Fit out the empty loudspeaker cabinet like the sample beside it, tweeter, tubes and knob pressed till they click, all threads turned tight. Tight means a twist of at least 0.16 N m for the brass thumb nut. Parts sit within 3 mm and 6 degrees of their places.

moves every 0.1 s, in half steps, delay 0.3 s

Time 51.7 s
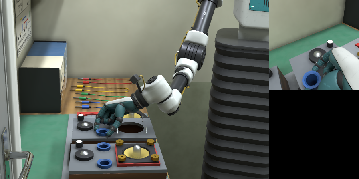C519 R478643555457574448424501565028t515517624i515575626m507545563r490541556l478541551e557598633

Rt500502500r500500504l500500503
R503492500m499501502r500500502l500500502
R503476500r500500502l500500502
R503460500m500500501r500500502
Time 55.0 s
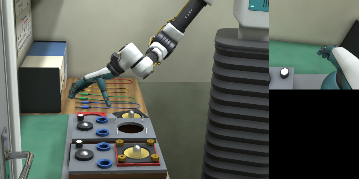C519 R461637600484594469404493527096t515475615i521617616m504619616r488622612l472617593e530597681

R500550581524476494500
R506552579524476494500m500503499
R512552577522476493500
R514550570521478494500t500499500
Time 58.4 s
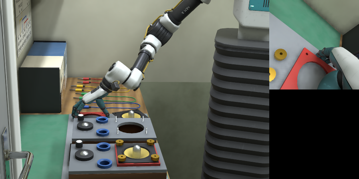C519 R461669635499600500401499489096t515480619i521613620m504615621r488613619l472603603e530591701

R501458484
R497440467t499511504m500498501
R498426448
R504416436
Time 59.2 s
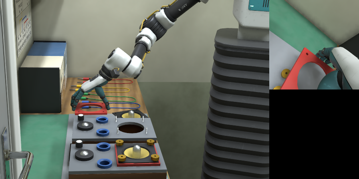C519 R462649622500600500401500489096t515480619i521612621m504613623r488612619l472603603e523586697

R558452415
R564462413
R565472414
R568480412500502500500
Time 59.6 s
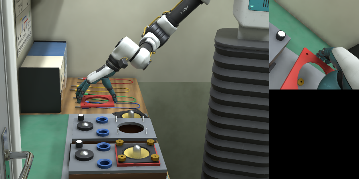C519 R472636605500600500401500489096t515480619i521612621m504613623r488612619l472603603e529595682

R568488415
R567494413
R565500414
R561510415
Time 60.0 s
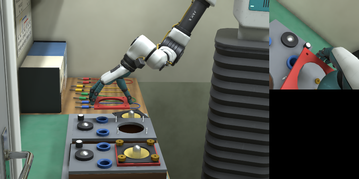C519 R486632586500600500400500490096t515480619i521612621m504613623r488612619l472603603e544604660

R549518432
R531522456
R517518479t501511503i499492503m500498500
R506508495
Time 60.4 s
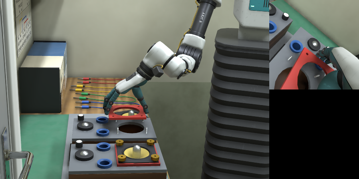C519 R499635569500600500400500490096t515480619i521612621m504613623r488612619l472603603e558604642

hold
R501496502t499509503
hold
R503496500501498502500
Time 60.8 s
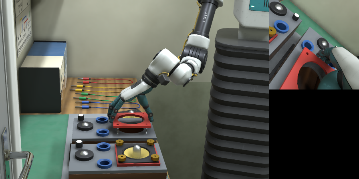C519 R501638566500600500400500490096t516481620i521613620m504614622r488613619l472603603e560604640

R504496502507498502500
R505500504507498502500t498509503r501498501
R504506502504498502500
R504514502
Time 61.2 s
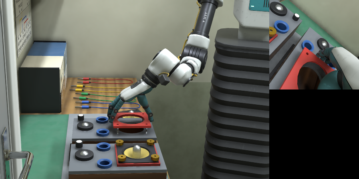C519 R501638566499600501401500489096t516480620i521613621m504614622r488612619l472603603e560604640

R504514502
R504514502i500491503r500497501
R503514500
R503512500
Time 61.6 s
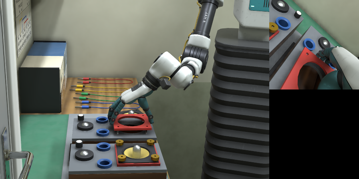C519 R501641566498600504401499488096t515480619i521613621m504613622r488612619l472603603e561604640

hold
hold
hold
Rt500505502i500496502m500499501r500499500
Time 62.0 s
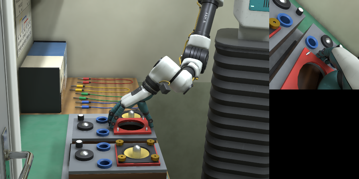C519 R501644566498600504401499488096t515480619i521612621m504613622r488611619l472603603e562604640

Rt499500500i500499500m500500501r500500501
Rt500498498i500502498m500502498r500502499l500502499
Rt500496497i500504497m500504496r500504497l500505497
Rt499493495i500509494m500509493r500510493l500509494
Rt500493495m500507495l500511491
Rt499496497i500504497m500504497
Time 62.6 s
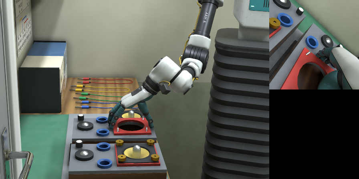C519 R501644566498600504401499488096t514479619i521613620m504614622r488612619l472604603e562604640

Rt501500499
R501488502l499504497
R501476502
R501468502l499504496
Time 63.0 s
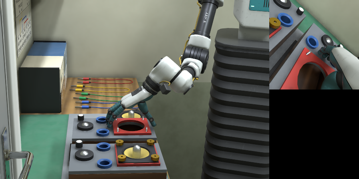C519 R501644566498600504401499488096t514471613i521621614m504622616r488622613l473613596e562604640

R502468503
R504476502
R503486500
hold
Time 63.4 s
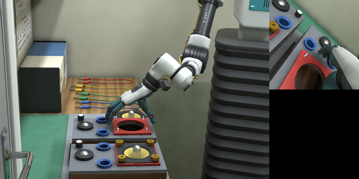C519 R501639566498600504401499488096t514473614i521621615m504622616r488622612l472616594e561603639

R501496502
hold
Rt501500500i499499501m500498501
Rt501503503i498496504m500485503r499492503l499501499
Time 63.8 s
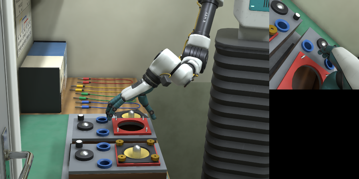C519 R501637566499600504401499488096t514473614i521621615m504622616r488622612l472615594e561603639

Rt503507506i496490507m501445494r499459504l500481510
Rt501512508i496487508m502430473r501425480l504445508
Rt502512506i496488506m502443460r502430455l507427481
Rt499509504r503460451l505445457
Rl503477460
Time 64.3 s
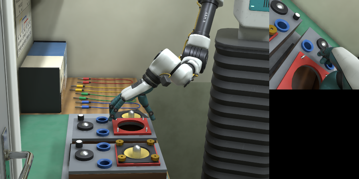C519 R501637566498600504401499488096t516479619i517613621m504571611r487580616l473594605e561603639

Rm500498493l501498479
Rm500499495l501500494
Rr500500499l501500498
R503494508498502501500t500510502i500487502l500500498
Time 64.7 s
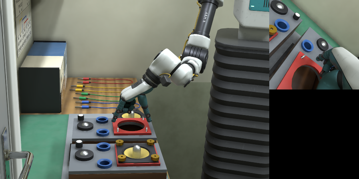C519 R501637566498600504401499488072t515488623i515606624m506545578r490540567l478539563e561603639

R503488530491506502500t500513502i500483502
R502480559483510501500t500514501i500485501l500500499
R503474589476514501500i500489500
R505474608470518503500i500489500
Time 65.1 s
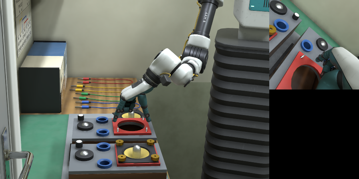C519 R501637567498600503401498489064t515492624i515599625m506544575r490540566l479539560e561603640

R505478615468520504500i500489500
R505482615467520503500t500501498i500490500
R505490615467518503500t500507499i500495500
R507500614467518503500t500510500i500497500
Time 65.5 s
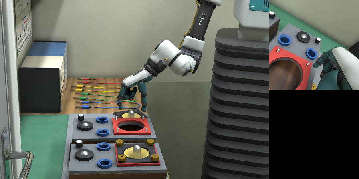C519 R501632589495598481400495503042t515505625i515580626m506544575r490540566l478539560e557610669

R507516611467520503500t500511500
R507536604468520502500t499500500i500498500
R505558582468518502500t500503500i500493499m500500498r500500499l501500499
R504572558471516502500t500504500i500499500m501500500r500501500l501500500
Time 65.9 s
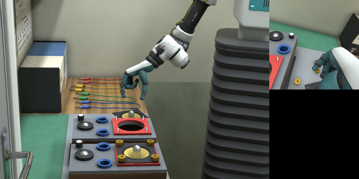C519 R501632612489590459402496518031t515513625i515575626m506544574r490540566l478539560e547600706

R505564529481512502500t500505500
R505546509491506502500t500501500m500500501
R502520499t500502500
Rt500502500
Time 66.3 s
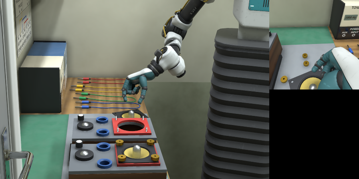C519 R501645625482580443404500529026t515517625i515573626m507544574r490540566l479539560e551593722

R502498499
R502498499
R502498499500502500500
hold
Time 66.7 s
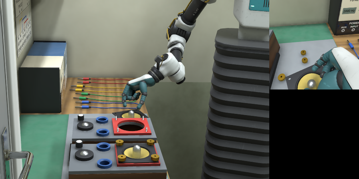C519 R501648625482580442405500530025t515519625i516574626m506544574r490541566l479539560e553595721

R502508496
R501520494
R501526494
R502524496
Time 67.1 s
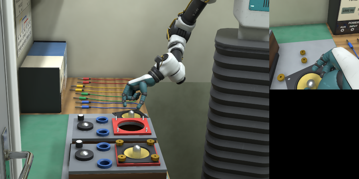C519 R501648626481580442405500531025t515519625i516574626m506544574r490541566l479539560e554595721

R503520498
R502514499
R502508499
hold
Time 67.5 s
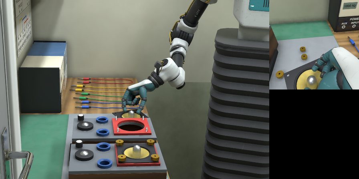C519 R501654625481580442405500531025t515519625i516574626m506544574r490541566l479539560e557598719

hold
Rt500503500i500497500
Rt500513500i500487500
hold
Rt500512500i500487500
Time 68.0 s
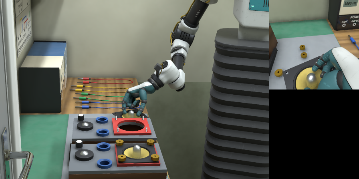C519 R501656625481580442405500531024t515520625i516573626m506544574r490541566l479539560e558598718

Rt500502499i500498499
Rt500506498i501491497m500500499r500500499l500500499
Rt501514495i503483494m500500497r500500497l500500498
Rt502522492i504477491l500500497
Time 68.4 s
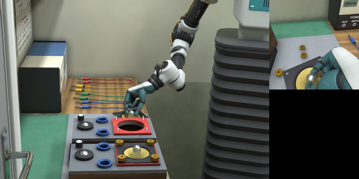C519 R501656625481580442405500531010t515529625i515564627m506544574r490541566l479539560e558598719

Rm500500497r500500497
Rt502522493m500500497r500500497l501500497
Rm500500497r500500497
Rm500500497r500500497l501501498
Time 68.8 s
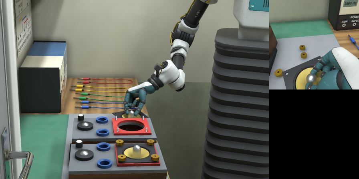C519 R501656625481580442405500531009t515530624i516562626m506544572r490541564l479539557e558598718

Rm500500497r500500497l500500498
hold
Rm500500497r500501497l500500498
hold
R501498494m500500497l500501498
hold
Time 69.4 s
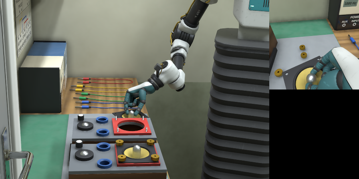C519 R501656625481580442405500531008t515530624i516562626m506544566r490540558l479539553e558598718

Rm500501498r499501499l500501499
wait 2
R502476496
R504450495500502500500
R502422486500508500500
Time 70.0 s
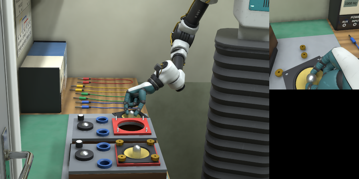C519 R501656625481580442405500531009t515530624i516562626m506545563r490542556l478541551e558599718

R503404478500512500500
R503398458500516500500t505522493r500501499l500501500
R502406440501516502500
R502422420500516500500
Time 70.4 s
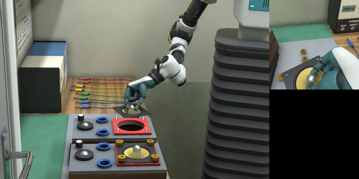C519 R501648624480580443406500533009t514530624i516562626m506545563r490542556l478541551e555597719

R501436406500516500500
R500454396500516500500
R501468393500516500500
R500478389500516500500
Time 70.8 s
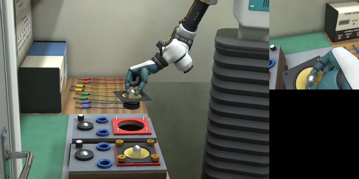C519 R501629613474580446410500544009t515530624i516562626m506545563r490543556l478542551e556605704

R500488389500514503500
R502500395498514501500
R502508405498514501500
R501516433498510501500
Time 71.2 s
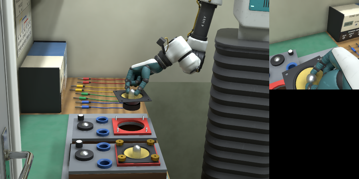C519 R501622588467580450417500555009t515530624i516562625m506545563r490543556l478542551e567612663

R502520463500506500500
R504514489
R503500500
hold
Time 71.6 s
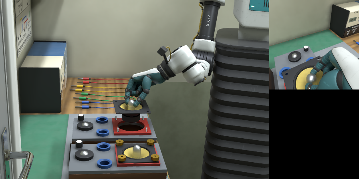C519 R501626570462580453422500562009t515530624i516562625m506545563r490543556l478542551e570609647

hold
hold
hold
R502494503
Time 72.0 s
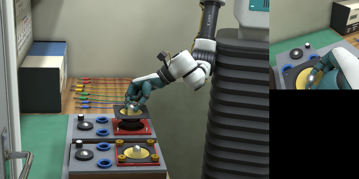C519 R501627569462580453422500563009t515530624i516562625m506545563r490543556l478542551e570608647

hold
R504492505
R502492503
hold
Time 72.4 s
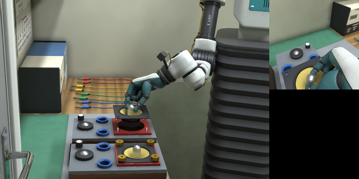C519 R501627569462580453422500563009t515530624i516562625m506545563r490543556l478542551e570609647

hold
R502502503498502501500
R504512505497506500500
R505524504
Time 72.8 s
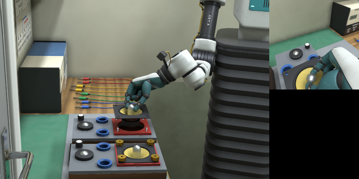C519 R501627569463580453422500563009t515530624i516562625m506545563r490543556l478542551e570609647

R504528502
R504526502
R502522503
R502516503
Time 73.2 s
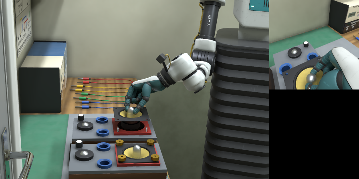C519 R501631569461580453424501565009t515530624i516562625m506545563r490543556l478542551e571609647

R504512502
R504510502
R504510502
hold
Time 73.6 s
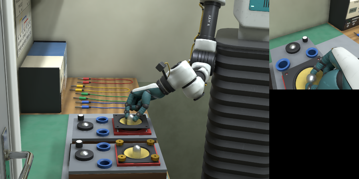C519 R501637570461580453424501565009t515530624i516562625m506545563r490543556l478542551e571609648

hold
hold
R501496502t502511497i501489497
Rt500499500i500499500
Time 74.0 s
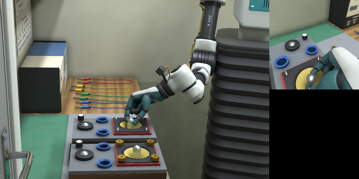C519 R501640570461580453424501565009t515530624i516562625m506545563r490543556l478542551e571609648

Rt500498500i500502500
Rt500496500i500504500
Rt500491500i500510500m500500502r500499502l500499501
Ri500510500m500498506r500497503l500500503
Rt501495500i500506500m500499506r500498506l500499504
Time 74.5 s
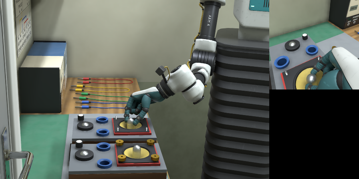C519 R501640570461580453424501565013t515527625i515564626m506545563r490543556l478542551e571609648

Rt501499500m500500506r500499504l501497504
Rm500500506l501498505
Rt500501500r500501504
R503488500
